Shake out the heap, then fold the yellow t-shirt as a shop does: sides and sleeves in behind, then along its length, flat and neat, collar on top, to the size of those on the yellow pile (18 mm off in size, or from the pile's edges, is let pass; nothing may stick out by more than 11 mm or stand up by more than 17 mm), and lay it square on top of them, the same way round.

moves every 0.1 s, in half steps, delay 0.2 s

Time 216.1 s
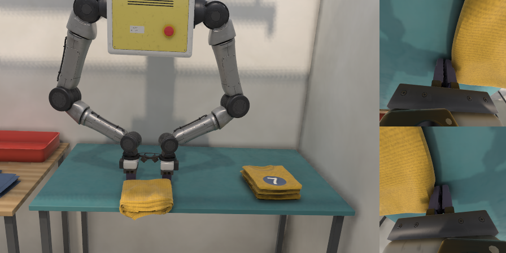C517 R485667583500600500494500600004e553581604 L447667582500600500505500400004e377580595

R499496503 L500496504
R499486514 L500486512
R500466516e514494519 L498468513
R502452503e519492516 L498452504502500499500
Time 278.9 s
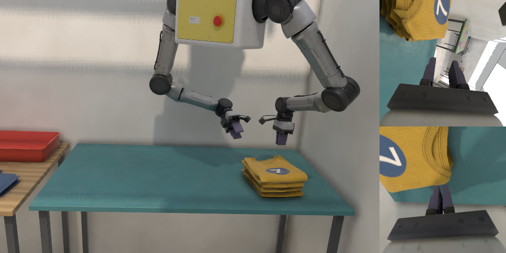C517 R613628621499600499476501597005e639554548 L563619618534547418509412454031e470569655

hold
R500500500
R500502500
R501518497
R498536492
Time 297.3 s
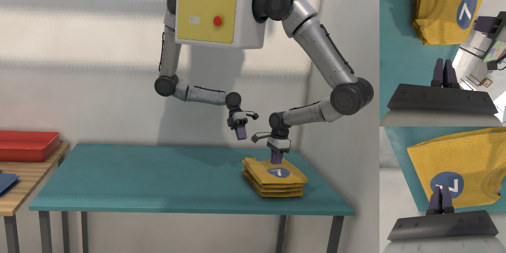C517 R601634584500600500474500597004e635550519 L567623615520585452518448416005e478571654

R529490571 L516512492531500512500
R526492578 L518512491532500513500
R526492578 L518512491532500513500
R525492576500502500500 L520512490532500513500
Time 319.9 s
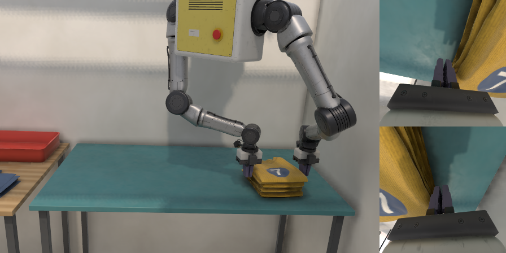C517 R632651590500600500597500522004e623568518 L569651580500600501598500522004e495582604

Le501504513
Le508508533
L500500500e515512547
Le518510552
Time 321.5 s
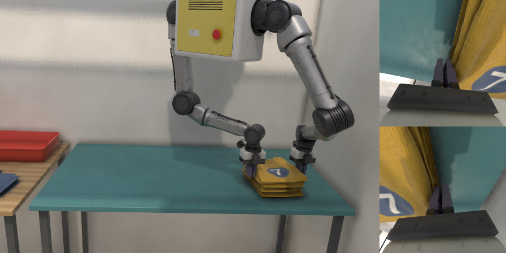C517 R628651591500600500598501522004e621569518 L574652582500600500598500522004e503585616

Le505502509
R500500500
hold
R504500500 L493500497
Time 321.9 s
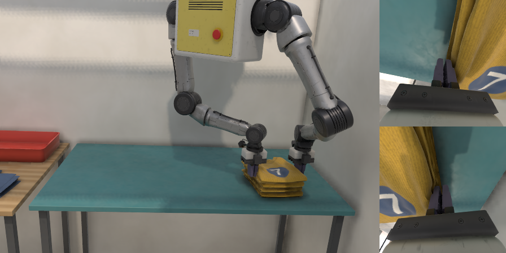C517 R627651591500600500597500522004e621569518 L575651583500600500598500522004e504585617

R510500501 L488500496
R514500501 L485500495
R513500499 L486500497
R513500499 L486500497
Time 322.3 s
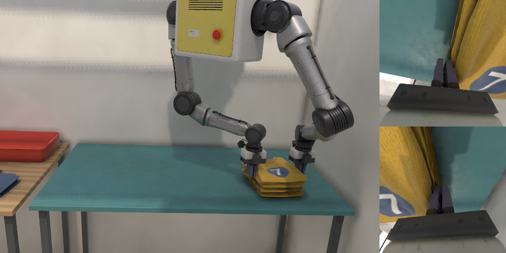C517 R629651591499600500598501522004e622569518 L573651582500600500598500522004e502585617

R512500500 L485500495
R511498487 L493498481500500496500
R510498470 L502498466502500492500
R509500457 L509498457504500491500
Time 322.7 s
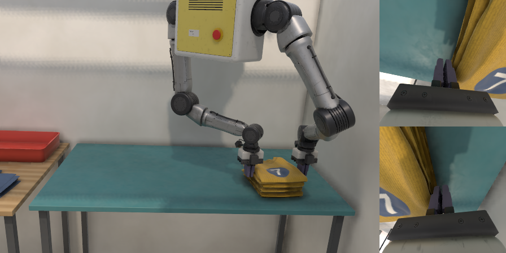C517 R631651591500600500597501522004e623568518 L570651581500600500598500522004e499585616

R509500457 L510498459502500492500
R503500475 L509500476501500494500
R496500490 L509500492501500497500
R493500500 L510500501
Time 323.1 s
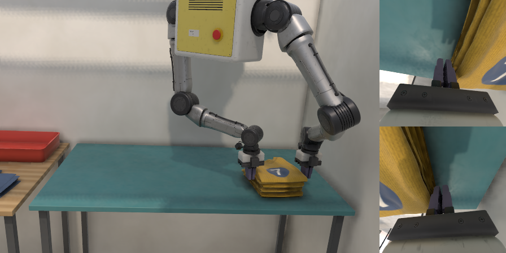C517 R633651582500600500597500522004e624564512 L572651573507600501597493522004e501584611

R493500500 L509500504
R492500498 L510500501e513500511
R490502499 L510502501e518500515
R491502501 L511502503e516500511
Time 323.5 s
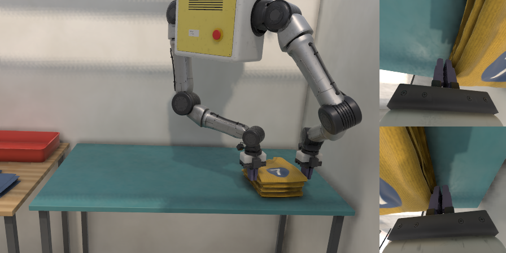C517 R632651582500600500598500522004e623564511 L574651573507600502597493522004e503584612

R493500500 L508500502e510498505
R492500498 L510500501e511498507
R492500498 L511500503e515500509
Le510500508
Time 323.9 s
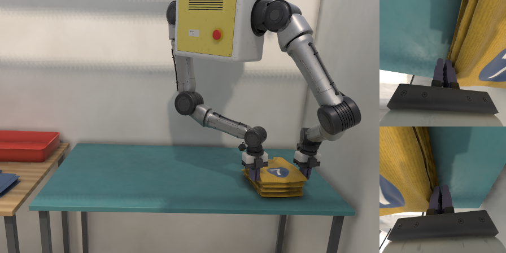C517 R630651582500600500597500522004e623565511 L576651573507600501597493522004e506584614

hold
hold
hold
R506500501 L494500499
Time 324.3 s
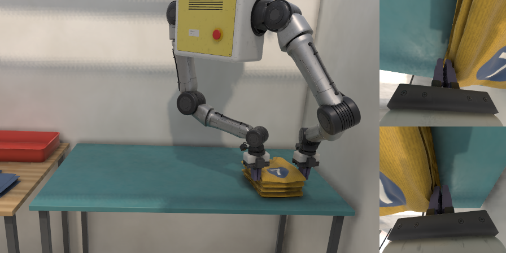C517 R629651582500600500597501522004e622565511 L577651573507600502597493522004e507584615

R512500500 L486500497499500503500
R514500501 L483500496
R514500501 L483500496499500503500
R515500502 L482500497499500503500
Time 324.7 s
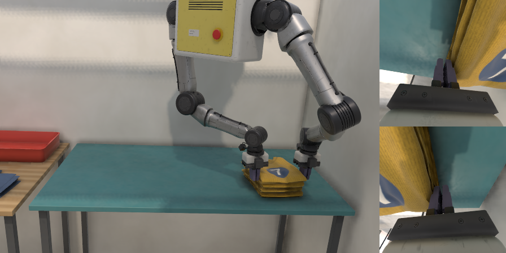C517 R631651582499600500598501522004e623564511 L575651573506600501597494522004e506584614

R514498503 L482500497498500504500
R508498502 L490500499499500503500
L497500499
hold
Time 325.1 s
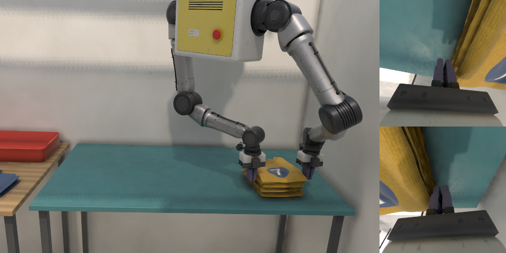C517 R633651582500600500598501522004e624564512 L572651572504600500597496522004e503584614

hold
R494502529 L493500530499500503500
R490502560 L485500561
R485500582502500499500 L480502583500500504500e473510556
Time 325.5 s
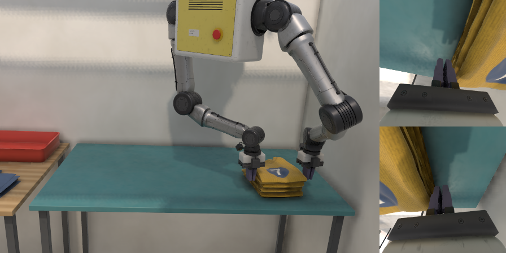C517 R633651583500600499597500522004e624565513 L571651574503600500597497522004e503584616

R484500578 L481502577499500506500e477508554
R486500565 L487500567e478506549
R484500566 L487500567e477502547
R482500567 L485500568e479502546
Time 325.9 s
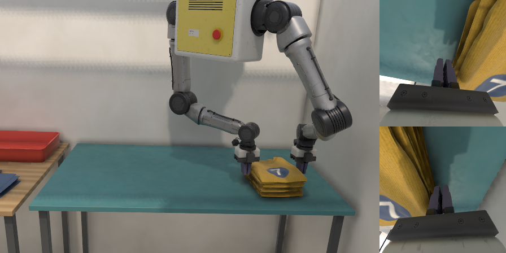C517 R630651599500600500598500522004e622572525 L568651590500600500598500522004e497586627

R482500563 L489500563
R485500537 L499500540502500499500
R488500512 L507500515501500497500
R492500495 L513500499501500494500
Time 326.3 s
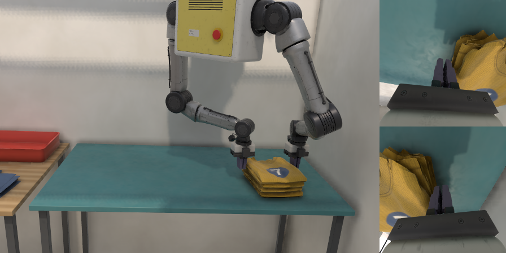C517 R626651612500600500597500522004e620576535 L566651602501600500598499522004e493586635

R491500496 L514500501
R488500500 L514500503502500496500
R490500499 L513500502501500494500
R492500498 L513500502501500494500
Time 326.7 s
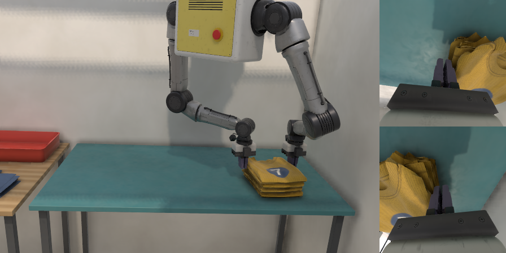C517 R624652611500600500597500522004e619576535 L568651603503600501597496522004e494586635

R490500499 L511500503
L508500502501500497500
hold
L498500501
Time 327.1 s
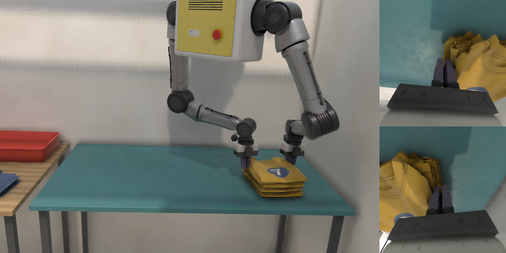C517 R623651611500600500598500522004e618576535 L571651603506600502597493522004e495586635

hold
R506500501 L493500500
R508500502 L487500498
R509500504 L483500499
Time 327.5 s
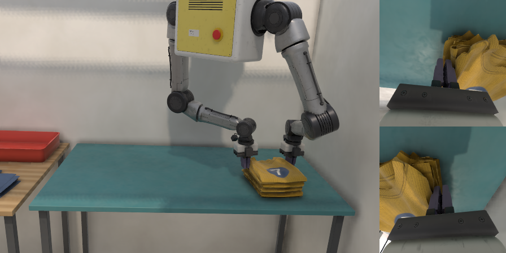C517 R623651611500600500597500522004e618576535 L570651603507600502597493522004e495586635

R509500504 L485498498
R512500504 L485500498
R509498506 L485500502
R502498518 L486500516501500497500
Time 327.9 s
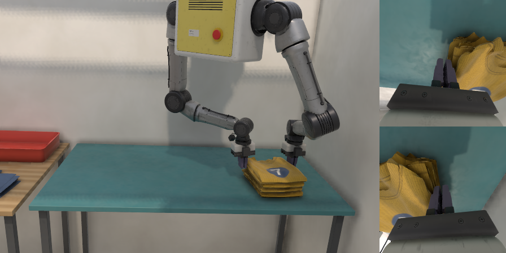C517 R625652612500600500597500522004e619576536 L566651603507600502597493522004e491586635

R494500532 L488500531e482498528
R490500541 L490500541501500497500e482496532
R492500537 L492500540501500494500e483496529
R495500522 L500500523
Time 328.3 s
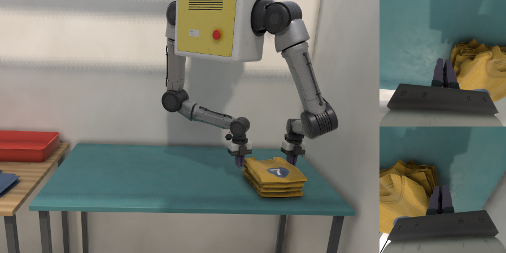C517 R625651617500600500597500522004e618577541 L564651608509600502597491522004e488586639

R493502504 L508500509
R494500499 L514500501501500497500
R494500499 L513500502
R493500500 L511500503501498497500
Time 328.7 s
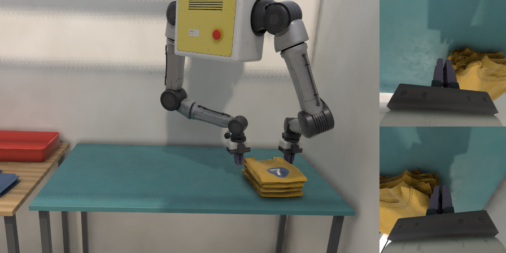C517 R623651620500600500598500522004e618578543 L566651611511599503597488522004e487586642

R493500500 L513500502
R494500499 L512500500501500497500
R494500499 L510500501
L506500501
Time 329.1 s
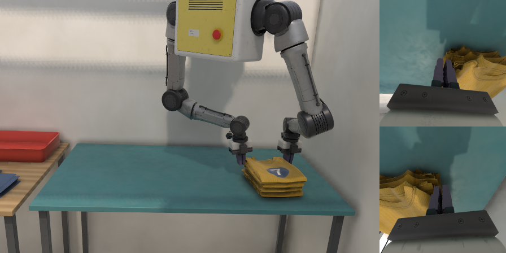C517 R622651620500600500598500522004e617578543 L568651612513599503597487522004e489586641

hold
R500500500
hold
R503500501 L494500499499500503500
R508500502 L487500498498500504500
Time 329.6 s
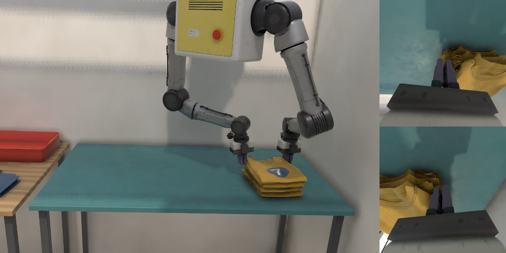C517 R622651620500600500597500522004e617578543 L569651612513599503597486522004e489586641

R513498502 L483500496499500506500
R511498503 L482500497499500506500
R513498502 L485498498499500506500
R512494500 L485494498500500507500
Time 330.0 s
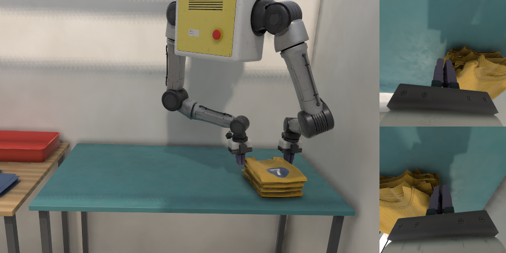C517 R624651620500600500597500522004e618578543 L566651611510600502597490522004e488586641

R511474491 L493474488498500508500
R511450479 L499452475498500508500e509500495
R513438471 L503440470498500508500
R513436471 L504438472499500510500
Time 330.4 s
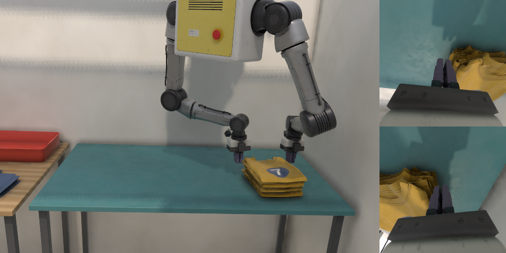C517 R626644618500600500598500522004e620576540 L564644608504600501597496522004e488586640

R509442469 L506442468
R509448464 L508446463499500503500
R508450460 L507450461e515502479
R507450461 L509450461e520502479
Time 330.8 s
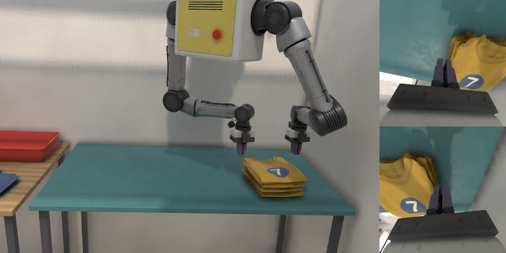C517 R628633612500600500598500522004e625572531 L565633602500600500597500523004e490586636

R508450463 L509450461e520502476
R507454465 L508452463
R504472476 L504470476
R502490492
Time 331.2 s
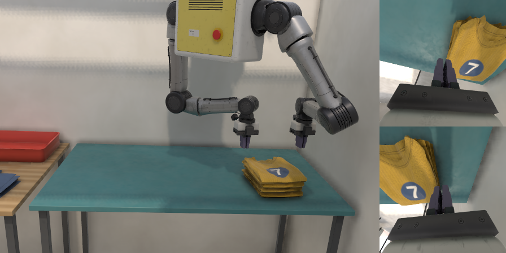C517 R630623604500600500598500522004e629567522 L566623594500600500597500523004e494586631

hold
hold
R503496482500500500540 L502496487500500500540
R507490465500500500540 L502494473500500500540
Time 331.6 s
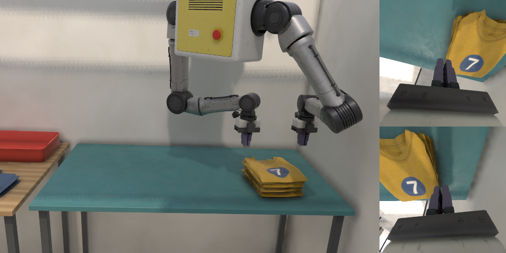C517 R630621602500600500597500522004e629566521 L567621593500600500597500522004e495586630

R508488453499500498540 L503492463500500500540
R508488455499500498540 L504492465500500500540
R505488459500500500540 L503492467500500500540
R507488458498500501540 L502492466500500500540
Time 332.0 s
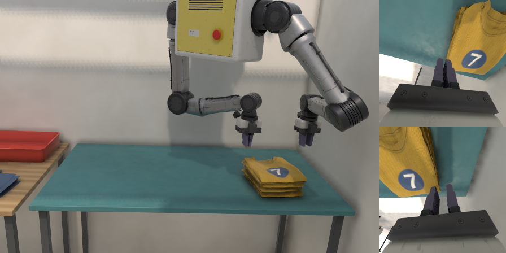C517 R631619593501600500597499522032e631561513 L567620586500600500597500522017e497586625

R508488455500500500540 L502490466500500500540
R507488458500500500540 L503492467500500500540
R506488456500500500539 L502492466500500500540
R507488458 L502492466500500500540e511496484
